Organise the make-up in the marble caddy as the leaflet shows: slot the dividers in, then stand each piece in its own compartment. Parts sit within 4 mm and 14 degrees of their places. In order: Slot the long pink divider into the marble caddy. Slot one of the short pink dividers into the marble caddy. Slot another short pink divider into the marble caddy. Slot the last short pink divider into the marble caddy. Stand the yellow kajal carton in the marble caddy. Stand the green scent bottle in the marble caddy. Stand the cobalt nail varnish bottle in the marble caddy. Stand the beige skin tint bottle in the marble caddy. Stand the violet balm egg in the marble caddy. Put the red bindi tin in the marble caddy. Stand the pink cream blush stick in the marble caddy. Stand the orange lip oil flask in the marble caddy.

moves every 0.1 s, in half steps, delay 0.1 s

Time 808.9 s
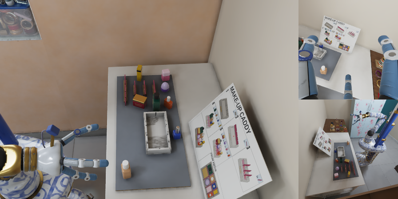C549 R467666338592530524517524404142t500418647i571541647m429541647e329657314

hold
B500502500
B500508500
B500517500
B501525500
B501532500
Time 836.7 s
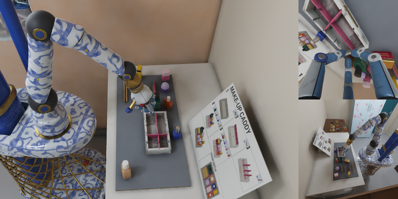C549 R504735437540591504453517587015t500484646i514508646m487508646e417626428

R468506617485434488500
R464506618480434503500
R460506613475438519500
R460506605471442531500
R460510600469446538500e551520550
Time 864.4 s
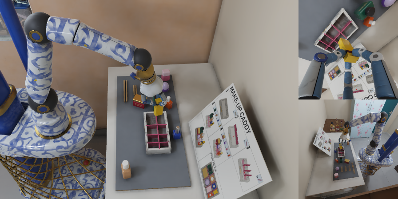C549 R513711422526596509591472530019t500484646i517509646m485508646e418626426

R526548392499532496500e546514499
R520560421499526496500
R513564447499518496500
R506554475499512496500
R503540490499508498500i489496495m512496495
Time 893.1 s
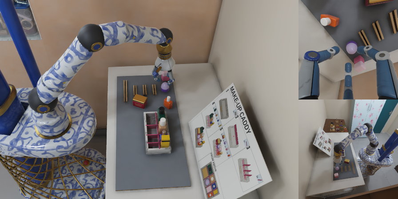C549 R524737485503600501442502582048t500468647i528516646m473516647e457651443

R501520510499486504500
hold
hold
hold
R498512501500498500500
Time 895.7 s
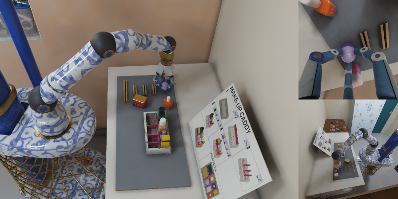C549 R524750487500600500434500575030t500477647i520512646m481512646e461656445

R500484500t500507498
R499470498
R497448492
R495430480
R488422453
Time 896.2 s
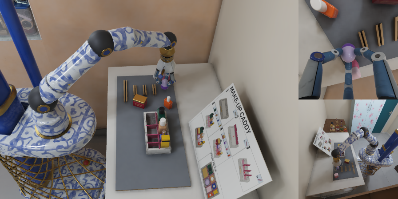C549 R523742486500600500434500575030t500477647i520512646m481512647e460654444

R480422424500502500500t500508497i492495497m509493496
R475432401t500509496i491494496m510492495
R472444387499502503500t500510496i490494495m511491495
R471454379499502503500
R469456378499504503500
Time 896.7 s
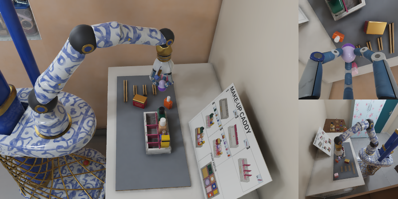C549 R518725464500600500435500576030t500477647i520512646m481511647e448640432

R469458378
R469460378498502501500
R469468379498502501500
R469476386
R475498403499502503500
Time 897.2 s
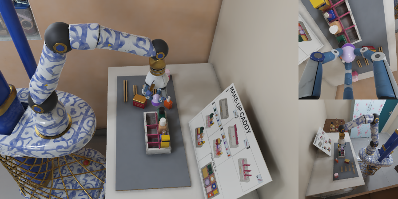C549 R510715433501600501437500577030t500477647i519512646m480511647e434631421

R483518426
R491530455t500508497i493495497m510493496
R495530479t500507497i494496497m509494496
R498520494
hold
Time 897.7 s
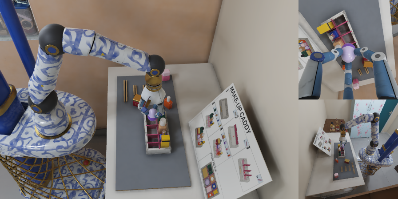C549 R507720419500600500437500578030t500477647i520512646m480511647e430630417

hold
hold
R501506502501502496500
R501518502500502494500
R498538501
R498556501
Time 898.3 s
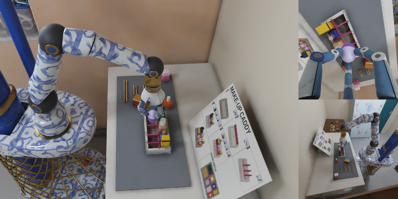C549 R507722419502600500438501578030t500477647i520512646m481512647e430630417

R500566500
R500564500t500508497i493494497
R500552500t500509497i492494497m511493495
R500534500t500510496i490493496m512492494
R500524500t500508497i492495497m510493496
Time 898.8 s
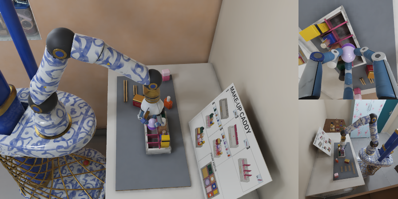C549 R507737419502600500438501578030t500477647i520512646m481512647e436633415

R499522498t500507497i493496497m507494496
R499526498
R498528501
R500526500
R500522500
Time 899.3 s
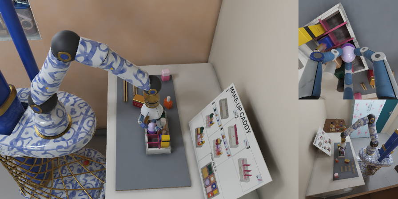C549 R507744419502600500438501578030t500477647i520512646m481511647e439634415

R500516500
R500510500
Re501500508
hold
Rt500509497i493495497m510493496
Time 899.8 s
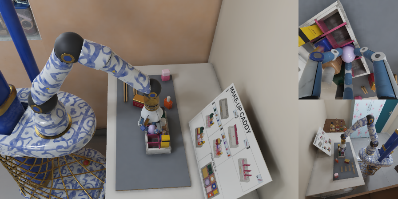C549 R507748419502600500438501578030t500476647i520512646m480511646e441635415

Rt500510496i491494496m511493495
Rt500508497i493495497m509494497
Rt500503499i498499499m503498499
Rt500499500i500501500m499500500
Rt500499500i501501500m499501500
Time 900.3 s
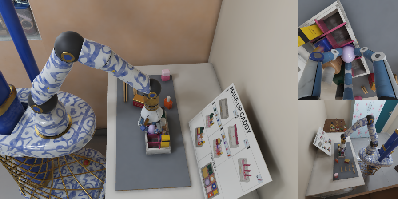C549 R507748419503600500438501578031t500476647i520512646m480511647e441635415

Rt500498500i502501500m498501500
Rt500498500i502501500m498501500
R500496500t500495500i505503500m495503500
R500478500
R499456503
R498432505500502500500
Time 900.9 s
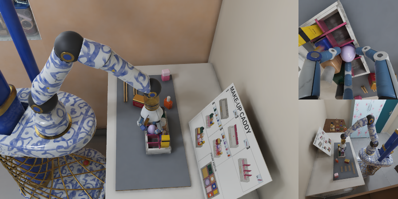C549 R507746419503600500438502578042t500470647i525514646m475514647e440635416

R494420513501510497500
R479442543506532487500
R465472577510554480500i500500501
R460496594514566480500
R462508591519570487500
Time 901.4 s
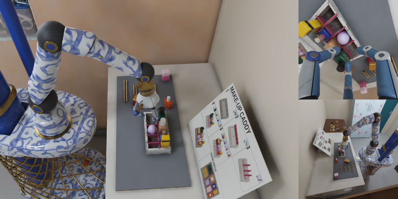C549 R503732428511599502456503590045t500469647i526515646m474515647e427628420

R464516586520572504500
R465518584518572517500
R468524581514564523500
R472528573510554524500
R480530553506540517500
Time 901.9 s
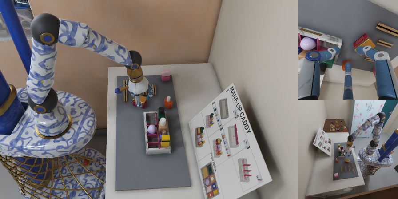C549 R494736450510599507517492598045t500469647i526515647m474515647e423627426

R488530532503524509500
R493518515501512504500
R498506505503504501500
hold
hold
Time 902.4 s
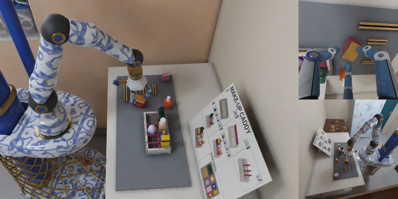C549 R490742459503600508538492592045t500469647i526515647m474515647e429629429

Rt500498500i502501500m498501500
Rt500493500i507504500m493504500
Rt500487500i511506500m489507500
R502502499t500484500i514508500m486509500
R502514499
